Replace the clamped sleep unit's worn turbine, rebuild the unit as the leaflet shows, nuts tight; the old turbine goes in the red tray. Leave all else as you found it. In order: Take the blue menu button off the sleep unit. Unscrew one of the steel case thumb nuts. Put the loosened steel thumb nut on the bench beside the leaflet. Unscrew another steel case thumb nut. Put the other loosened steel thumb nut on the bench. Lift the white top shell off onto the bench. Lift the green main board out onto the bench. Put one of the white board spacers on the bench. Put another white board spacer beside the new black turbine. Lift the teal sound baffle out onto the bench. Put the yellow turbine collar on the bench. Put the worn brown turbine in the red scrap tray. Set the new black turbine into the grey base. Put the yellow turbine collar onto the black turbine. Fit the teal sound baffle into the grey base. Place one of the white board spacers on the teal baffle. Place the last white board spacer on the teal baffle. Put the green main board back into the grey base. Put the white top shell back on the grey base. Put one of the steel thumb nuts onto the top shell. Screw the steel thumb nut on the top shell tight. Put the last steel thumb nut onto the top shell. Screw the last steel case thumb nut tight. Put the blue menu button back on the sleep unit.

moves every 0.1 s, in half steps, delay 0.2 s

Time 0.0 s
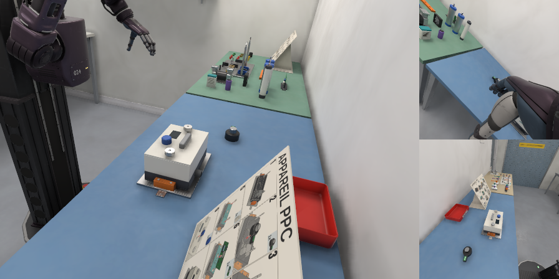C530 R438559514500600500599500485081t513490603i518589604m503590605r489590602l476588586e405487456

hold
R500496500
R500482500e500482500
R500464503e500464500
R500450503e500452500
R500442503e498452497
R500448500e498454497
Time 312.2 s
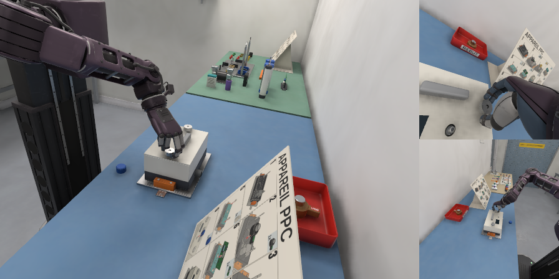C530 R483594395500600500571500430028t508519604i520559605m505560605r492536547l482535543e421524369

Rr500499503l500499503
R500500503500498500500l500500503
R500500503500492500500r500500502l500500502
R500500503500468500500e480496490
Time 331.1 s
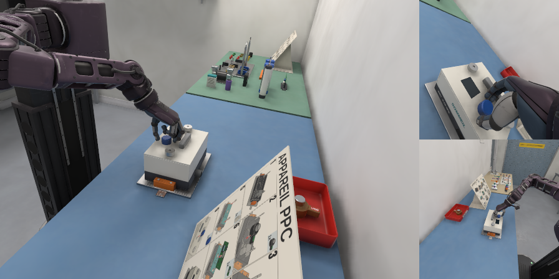C530 R479594411500600500600500509031t512517605i520561606m505561605r491534555l482533550e408535362

Rt500505500i500493500m500495500
Rt500500499i500493500m500498500
Rt501510497i499495498m500497498l501500499
Rt502521493i499491496m500492496r500500498l501500498
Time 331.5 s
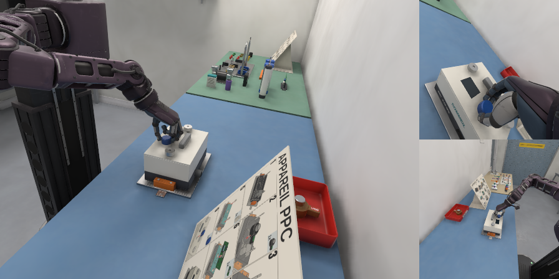C530 R479594411500600500600500509023t512520605i520555606m505557606r491534555l482533550e408535362

Rt503529490i498488495m500488495
Rt503526490r500500498l501500498
Ri498487495m499487495r500500498l501500498
Rr500500498
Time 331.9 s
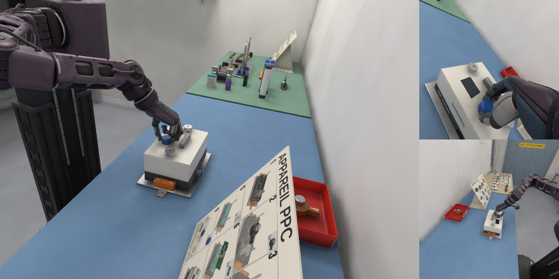C530 R479594411500600500600500509020t513523604i520554605m506557605r491534553l483533548e408535362

Rt502524491r500500498l500500498
hold
R500496503r500500498l500500498
R500494503
R500492503
R498490504t503525491r500501498l500501499
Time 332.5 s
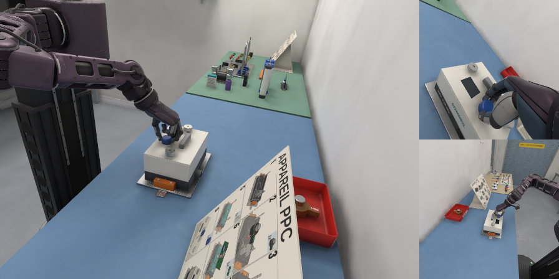C530 R479594411500600500600500509019t513523604i521553605m505557605r492534550l482533545e408535362

R497490502
hold
hold
Rt502518494i498489497m500489496r500501499l500501499
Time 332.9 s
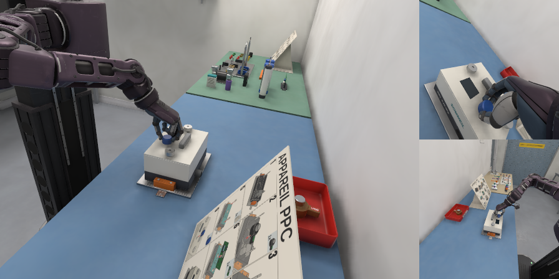C530 R479593411500600500600500509019t513524604i521554605m505558606r492535548l482534544e408534362

Rt501506499i499496499m500496499r500500499l500500499
Rt500499500i500501500m500501500r500499500l500500501
R498494504t500497500i500503500m500503500r500499501l500499501
Rt500495499i500505499m500504499
Rt500482500i500518499m500516499r500500502l500500501
Rt500481500i499519500m500516499r500501504l500500501
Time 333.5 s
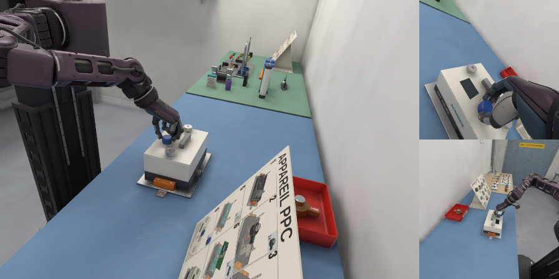C530 R479592411500600500600500509026t512521604i521557605m505561606r492534549l482533544e408534362

Ri499514500m500512499r500500504l501499504
Rt500494500m500504500
Rt500498500r500500502l500500503
Rr500500502l500500502
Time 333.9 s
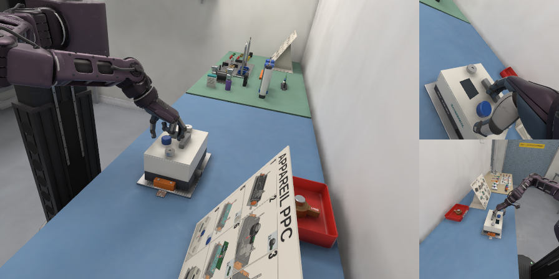C530 R479592411500600500600500509059t512503604i520575605m505575605r492534553l482533547e408534362

hold
R500498503m501501500
R500488503r500500501l500500501e501484502
R500474503e497478500
R500458503
R498446501
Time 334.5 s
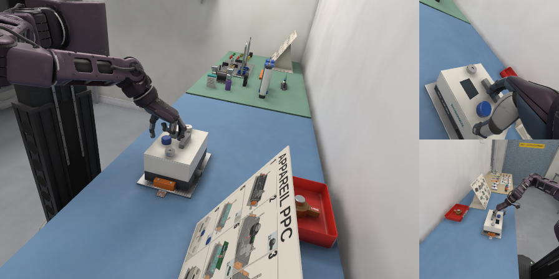C530 R479591411500600500600500509061t512503604i520576605m506576605r492534555l482533550e408531362

R500426500m499500500
R500416500
R501424502
R501440502
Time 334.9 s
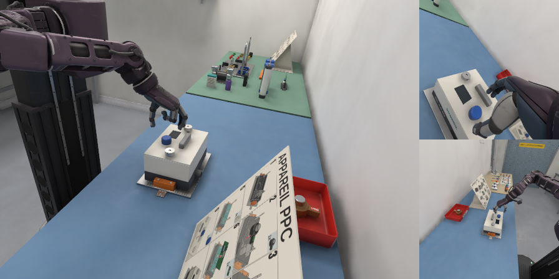C530 R479579411500600500600499509061t512503604i520576605m505576605r492534555l482533550e406525362

R500466503
R500484503
R501494502
hold
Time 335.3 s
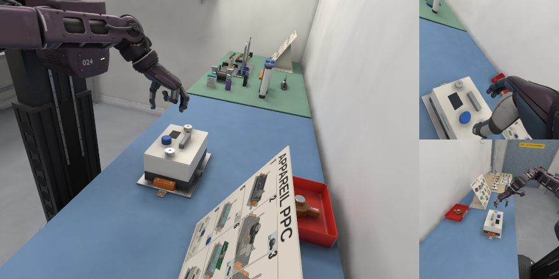C530 R479569411500600500600500509061t512503604i520576605m505576605r492534555l482533550e406521363

hold
hold
hold
hold
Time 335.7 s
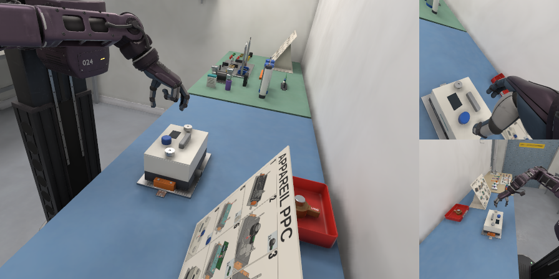C530 R479568411500600500600500509061t512503604i520576605m505576605r492534555l482533550e406521363

hold
hold
hold
hold
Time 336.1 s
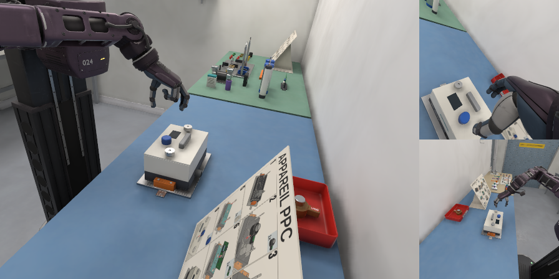C530 R479568411500600500600500509061t512503604i520576605m505576605r492534555l482533550e406521363

hold
